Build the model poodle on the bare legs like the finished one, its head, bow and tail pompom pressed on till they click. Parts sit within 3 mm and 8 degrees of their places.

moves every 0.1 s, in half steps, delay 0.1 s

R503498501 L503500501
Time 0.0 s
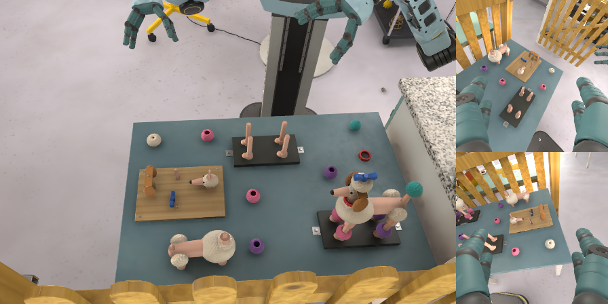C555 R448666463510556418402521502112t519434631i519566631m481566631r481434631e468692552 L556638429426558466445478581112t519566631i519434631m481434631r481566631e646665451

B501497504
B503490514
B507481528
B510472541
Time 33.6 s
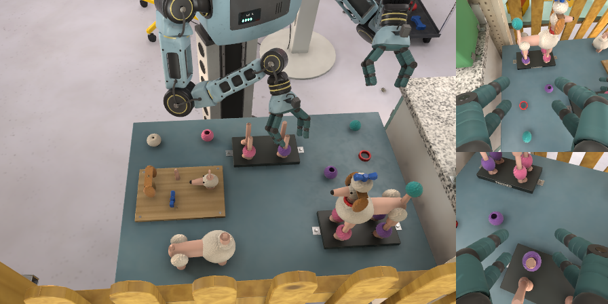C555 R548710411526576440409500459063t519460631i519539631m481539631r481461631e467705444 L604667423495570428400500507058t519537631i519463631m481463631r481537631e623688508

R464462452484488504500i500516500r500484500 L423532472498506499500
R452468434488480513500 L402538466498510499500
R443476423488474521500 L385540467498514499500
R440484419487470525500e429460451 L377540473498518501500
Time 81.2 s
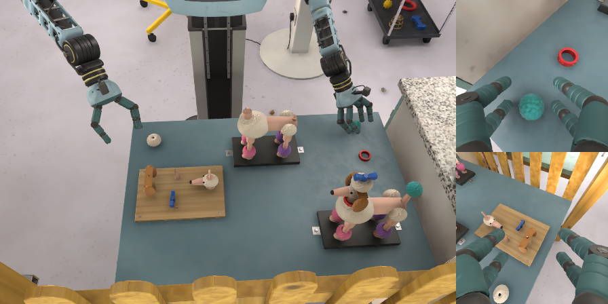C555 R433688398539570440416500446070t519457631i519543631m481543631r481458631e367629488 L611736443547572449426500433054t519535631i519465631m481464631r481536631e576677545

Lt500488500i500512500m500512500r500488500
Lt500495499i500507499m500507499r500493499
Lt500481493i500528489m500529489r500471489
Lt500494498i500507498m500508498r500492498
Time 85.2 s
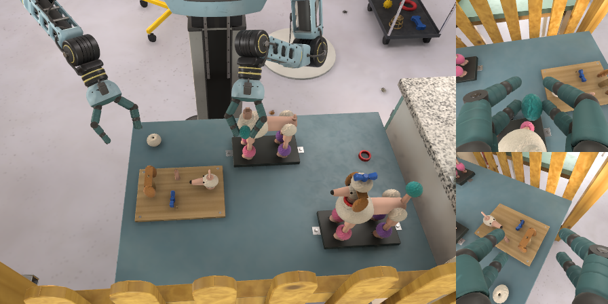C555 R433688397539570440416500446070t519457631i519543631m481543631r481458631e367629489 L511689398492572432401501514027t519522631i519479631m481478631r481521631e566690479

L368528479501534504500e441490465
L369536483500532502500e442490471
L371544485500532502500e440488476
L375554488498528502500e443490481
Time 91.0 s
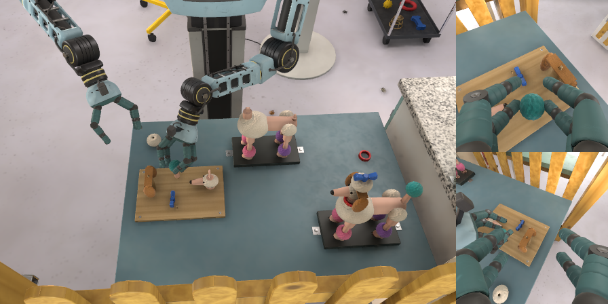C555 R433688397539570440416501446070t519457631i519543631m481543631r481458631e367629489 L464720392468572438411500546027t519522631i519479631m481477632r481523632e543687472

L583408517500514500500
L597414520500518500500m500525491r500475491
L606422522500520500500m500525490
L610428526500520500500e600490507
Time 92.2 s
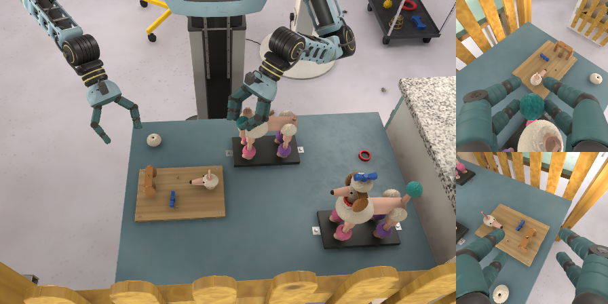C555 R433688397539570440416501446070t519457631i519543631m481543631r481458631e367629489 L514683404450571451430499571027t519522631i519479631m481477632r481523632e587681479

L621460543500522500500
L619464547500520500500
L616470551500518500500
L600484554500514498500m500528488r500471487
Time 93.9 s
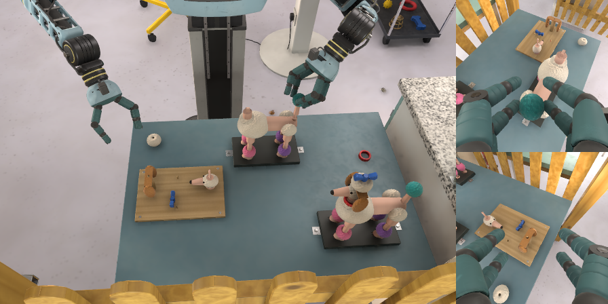C555 R433688397539570440416500446070t519457631i519543631m481543631r481458631e367629489 L549680421442572462445500583027t519522631i519479631m481477631r481523631e605671507

L499514504m500532485
L501514504
L501514504
L500514502r500468485
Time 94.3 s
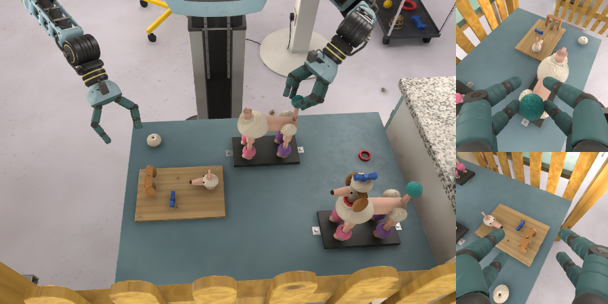C555 R433688397539570440416500446070t519457631i519543631m481543631r481458631e367629489 L548682421442572462445500583027t519522631i519479631m481477631r481523631e605672509

L500510502m500533484
hold
Lr500468484
hold
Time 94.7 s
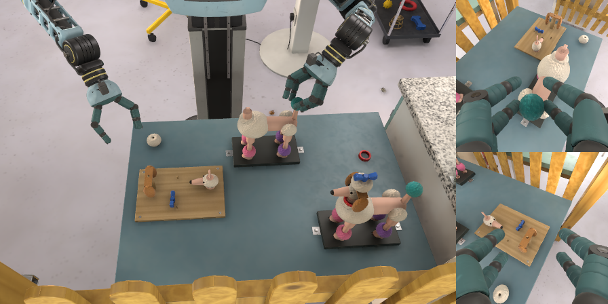C555 R433688397539570440416500446070t519457631i519543631m481543631r481458631e367629489 L548684421442572462445500583027t519522631i519479631m481477631r481523631e604672509

L500500502t500512500i500488500m500522489r500479489
Lt500513500i500486500m500519490r500482491
Lm500517491r500484492
Lt500505500m500515493r500486493
Lm500513494r500488494
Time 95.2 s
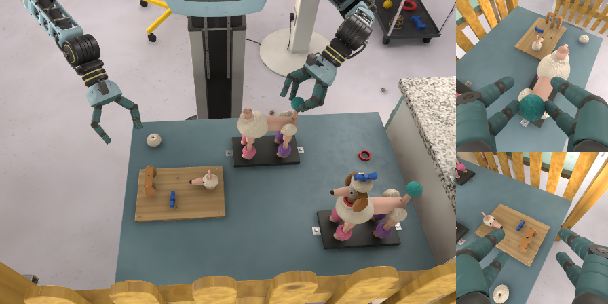C555 R433688397539570440416500446070t519457631i519543631m481543631r481458631e367629489 L548684421442572462445500583049t519533631i519468631m481477629r481523630e604672509

Lm500510496r500490496
Lm500508497r500492497
Lm500506498r500494498
Lm500504499r500496499
Lm500502500r500498500
Lm500500501r500499501
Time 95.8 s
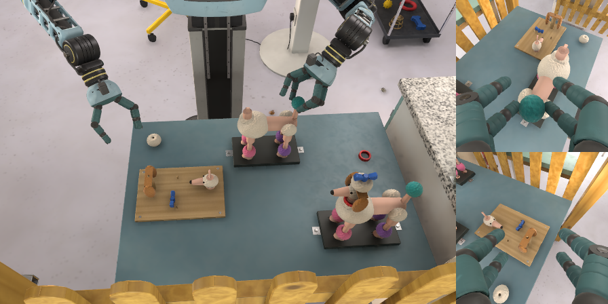C555 R433688397539570440416500446070t519457631i519543631m481543631r481458631e367629489 L548684421442572462445500583053t519535631i519465631m481476628r481524628e604672509

Lm500498501r500501501
Lm500497501r500503502
Lm500496501r500505502
Lm500493501r500507501
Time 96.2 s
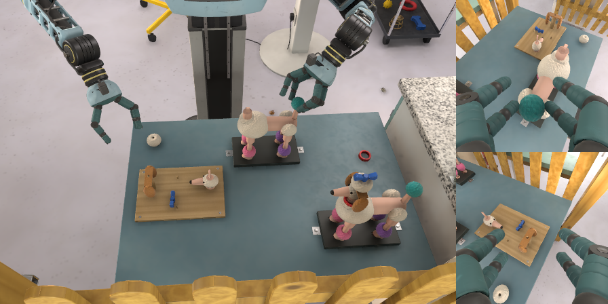C555 R433688397539570440416500446070t519457631i519543631m481543631r481458631e367629489 L548684421442572462445500583053t519535631i519465631m481474630r481526630e604672509

Lm500493501r500507501
Lm500494501r500506500
hold
hold
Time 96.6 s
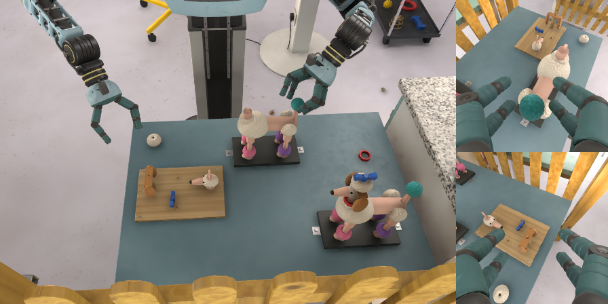C555 R433688397539570440416500446070t519457631i519543631m481543631r481458631e367629489 L548684421442572462445500583053t519535631i519465631m481467631r481533631e604672509

hold
R522508499500496500500t500505500i500495500m500495500r500504500 L522492515500498500500m500499500
R544520494500492500500 L548486528
R565528491500482500500t500501500i500499500m500498500r500502500 L573490535502492500500
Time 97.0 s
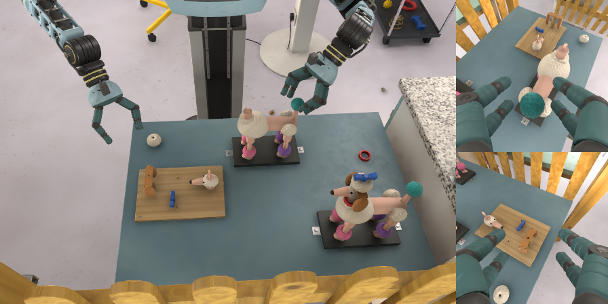C555 R434688397539570440416500446069t519458631i519542631m481542631r481458631e367629488 L549684421442572461445500583053t519535631i519465631m481466631r481535631e604672510

R575532488500472502500t500510499i500484498m500483498r500517498 L589500535502484500500
R577530488500464502500t500501500i500499500m500498500r500502500 L602518525500474500500
R575528488500458502500t500511499i500485498m500486498r500515498 L609532516500464500500
R573528488500456500500t500497500i500505500m500506500r500494500 L612548506502456498500
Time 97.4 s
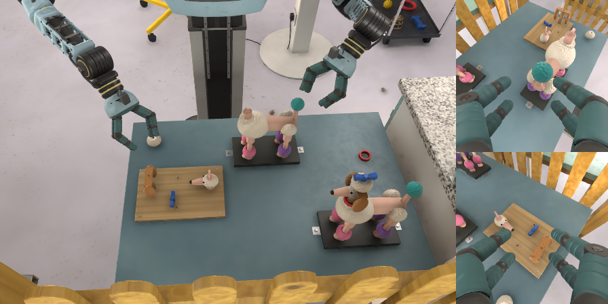C555 R446694395547570446424500435051t519465631i519533631m481532631r481468631e370641481 L563683426445571457439500579054t519535631i519465631m481465631r481535631e601673520

R573526486500454500500i500505500 L611560500502454498500
R573528486500454500500 L608568492502452498500
R573526486500454502500 L605574486500452498500
R573528488498454502500 L600578481500450498500
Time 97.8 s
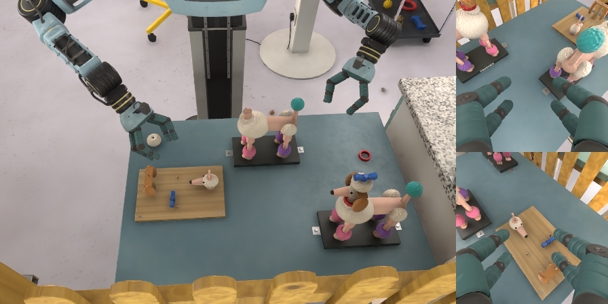C555 R458698393559571460444500417057t519463631i519536631m481536631r481464631e376650472 L581692426457572445421499561054t519535631i519465631m481465631r481535631e595675528

R573528488498454502500 L596582479500450498500
R573528488500454500500 L590586476502450498500
R571530489500454500500 L585588473502452498500
R571532489500454500500 L579590470500456498500
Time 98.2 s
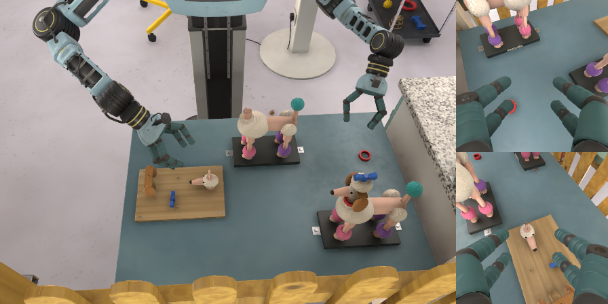C555 R472704391567571479471500404059t519463631i519537631m481537631r481462631e385658462 L600707421476572435406499534054t519535631i519465631m481465631r481535631e590679529

R571536489500454502500 L569592469500464498500
R569540489500458502500 L551584471500474498500
R567546491500464502500 L531572476500484500500
R558550494498474500500 L516546484
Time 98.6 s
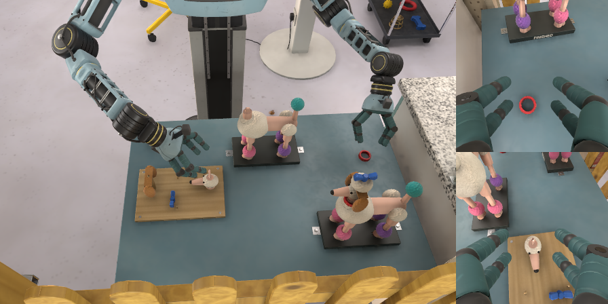C555 R483710389570572496494501400059t519463631i519537631m481537631r481462631e398663452 L610720416488572432401499517054t519535631i519465631m481465631r481535631e587683524

R544546498498484500500 L505524493
R526532501 L500506500500498498500
hold
hold
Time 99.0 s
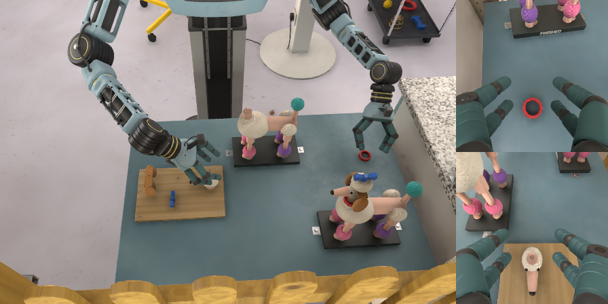C555 R491718388570572505506500400059t519463631i519538631m481537631r481462631e409666448 L613726414491572431401500513054t519535631i519465631m481465631r481535631e586684522

hold
hold
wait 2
R496500501
L498498500
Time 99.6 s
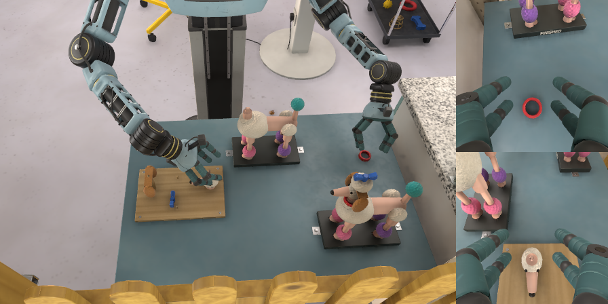C555 R492718388570572504506500400059t519463631i519538631m481537631r481462631e410667448 L612726414491572431401500513054t519535631i519465631m481465631r481535631e586684522

hold
hold
R498498502
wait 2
L496524503
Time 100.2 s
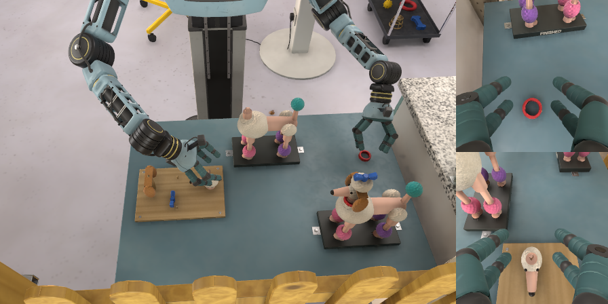C555 R491718388570572504506500400059t519463631i519538631m481537631r481462631e409667448 L612726414491572431401500513054t519535631i519465631m481465631r481535631e586684522

L496550503498502500500
L496564503
L498560502
L499540504
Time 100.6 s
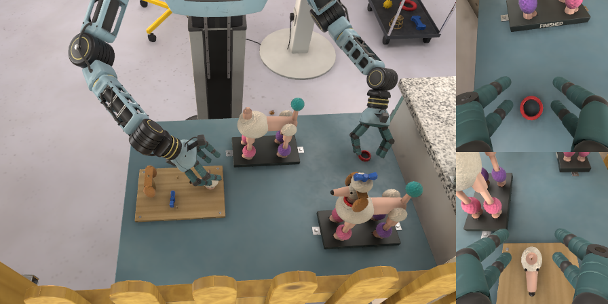C555 R491718388570572504506500400059t519463631i519538631m481537631r481462631e409667448 L612733414490572431401500514054t519535631i519465631m481465631r481535631e585685521

L499520504
hold
Lt500494500i500506500m500506500r500494500
Lt500488500i500512500m500512500r500488500
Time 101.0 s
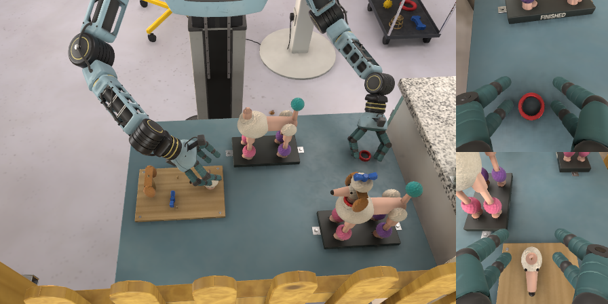C555 R491718388570572504506500400059t519463631i519538631m481537631r481462631e409667448 L612738414490572431401500514053t519535631i519465631m481465631r481535631e584686520

Li500512500m500512500r500488500
Lt500488497i500518496m500518496r500482496
Lt500473488i500539481m500540481r500461481
Lt500466481i500547467m500550466r500451467
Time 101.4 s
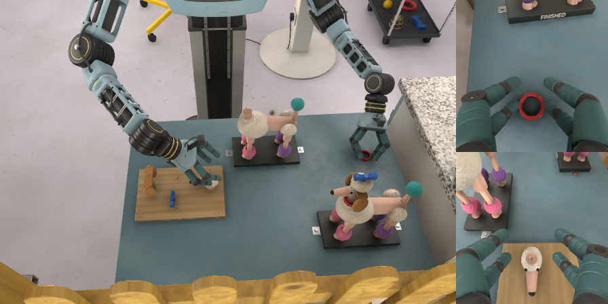C555 R491718388570572504506500400059t519463631i519538631m481537631r481462631e409667448 L612738414490572431401500514029t519523631i519477631m481475631r481525631e584686520

Lt500507503i500490504m500502501r500499501
Lt500516507i500479509
Lt500515506
Lm500503500r500497500
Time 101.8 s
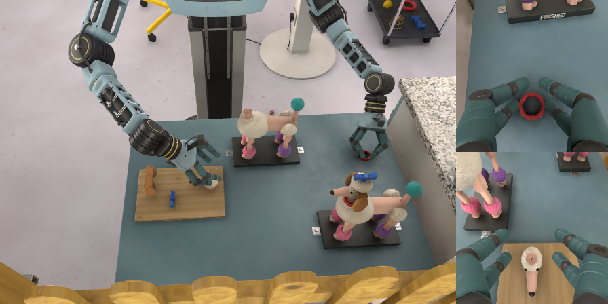C555 R491718388570572504506500400059t519463631i519538631m481537631r481462631e409667448 L612738414490572431401500514018t519519630i519485629m481475632r481525632e584686520

Li500495501m500504499r500496500
Lr500495499
Lt500499500m500505499
L498484500r500494499
L496458499r500494499
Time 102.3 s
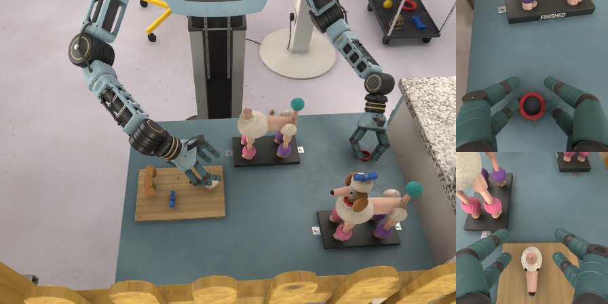C555 R491718388570572504506500400059t519463631i519538631m481537631r481462631e409667448 L612738414490572431401500514030t519523631i519477631m481475632r481525632e584686520

L489424493500504500500m500506499r500493499
L480396488500508500500r500493498
L468380484500516500500m500507498r500493498
L455376482500524500500r500492498
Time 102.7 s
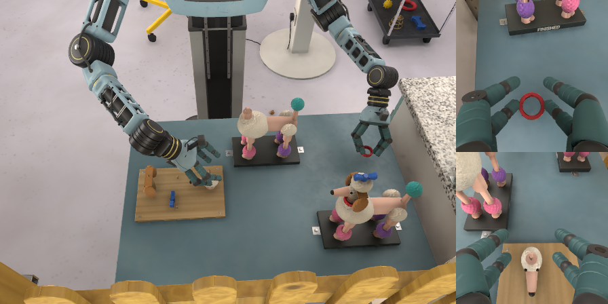C555 R491718388570572504506500400059t519463631i519538631m481537631r481462631e409667448 L611728413489572431401500516029t519522631i519477631m481475632r481525632e586685521

L445378479500530500500m500508498
L435382478498534500500r500492498
L425388480498536500500m500509498r500491498
L415392483498538500500
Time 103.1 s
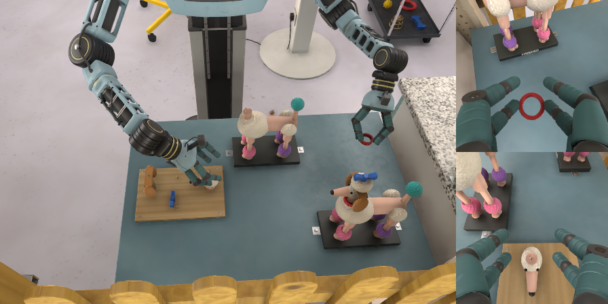C555 R491718388570572504506500400059t519463631i519538631m481537631r481462631e409667448 L602708409479572434405500530029t519522631i519477631m481475632r481525632e592681519

L405400486500540500500m500510497
L398408489500540502500r500490497
L390416492500540502500e535474447
L385424497500538502500m500511497
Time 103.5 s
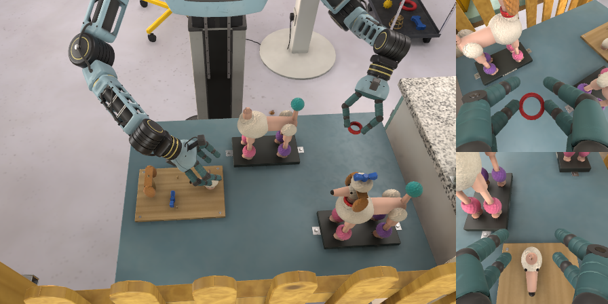C555 R491718388570572504506500400059t519463631i519537631m481537631r481462631e409667448 L587691407466572440413501550029t519522631i519477631m481475631r481524632e599678512

L379432502500538500500r500489497
L376440508498538500500
L371450513498540502500m500512497
L369460517498540502500i500501500
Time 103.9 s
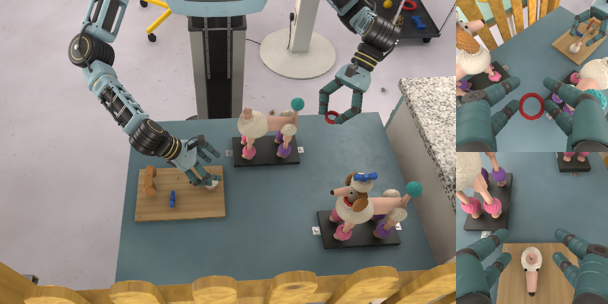C555 R491718388569572504506500400059t519463631i519537631m481537631r481462631e409667448 L568679406454572448426501567029t519522631i519477631m481475631r481524631e603674503

L368470521500540502500r500488497
L366478526500540502500m500513497
L365488530500538502500m500513496
L365498534500534502500m500514496r500487496
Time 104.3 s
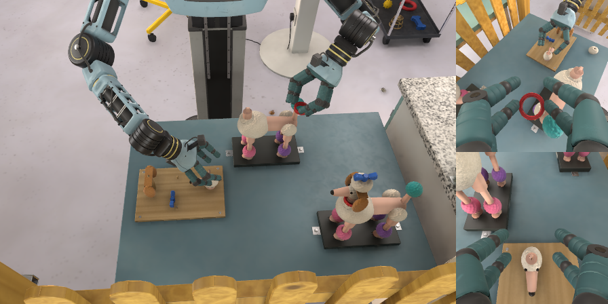C555 R491718388569572504506500400059t519463631i519538631m481537631r481462631e409667448 L546674410444572460442500581028t519522631i519478631m481476631r481524631e603673493

L370510537498528502500
R498498502 L376520540498522502500
L396530536m500514496r500486496
L425536528500508502500m500515496
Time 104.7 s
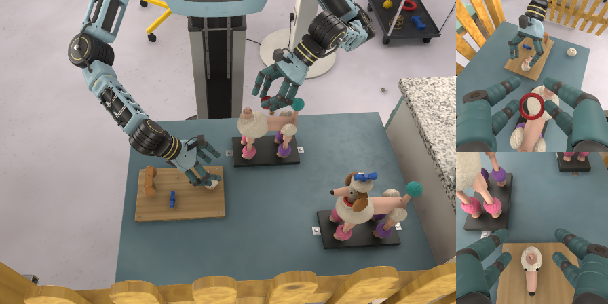C555 R491718388570572504506500400059t519463631i519538631m481537631r481462631e409667448 L527675415438572469455500589028t519522631i519478631m481476631r481524631e598675484

L454534518
hold
Lr500485496
Lm500516496
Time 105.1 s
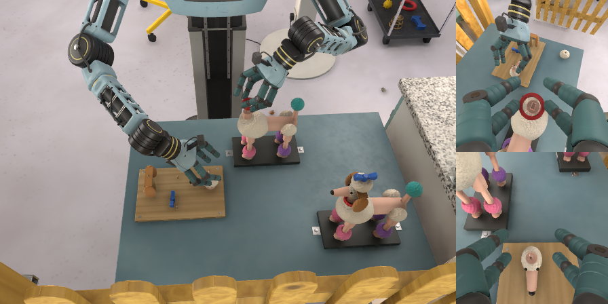C555 R491718388570572504506500400059t519463631i519538631m481537631r481462631e409666448 L514681419437572472459500591028t519522631i519478631m481476631r481524631e594678484

Lm500516495
Lr500484495
L498500502m500517495
L499504504
L499508506r500483495
L501512504
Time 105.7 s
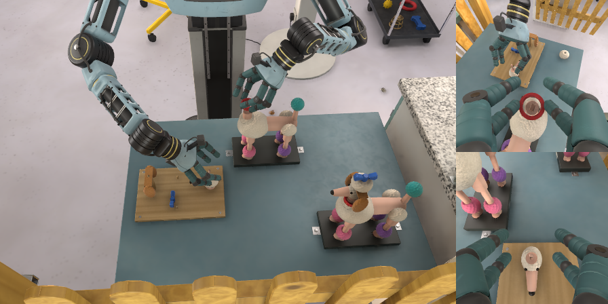C555 R491718388570572504506500400059t519463631i519538631m481537631r481462631e409666448 L514681419436572472460500591028t519522631i519478631m481476631r481524631e594679484

L501514504
L500514502m500518494
L500514502r500482495
L500514502
